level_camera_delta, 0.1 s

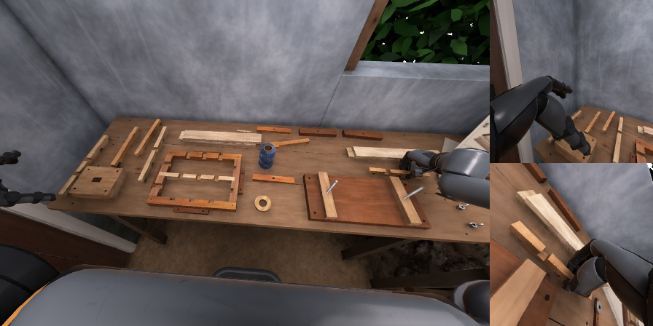R 606 556 362, 24 97 -2, 11 0 99, 14, tips 17 30 124, 25 60 125, 6 61 125, -13 40 67. L -472 332 201, 20 66 72, 69 42 -58, 96, tips 17 13 122, 29 -106 123, 6 -107 125, -13 -40 67. Base. Head 4 54. Camera 582, 0 81 59, 100 0 0

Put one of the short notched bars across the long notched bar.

R500492500500500500486t500515496i500497498m500494498r500500498 Lt500500500r500500500 B500500500 E500500
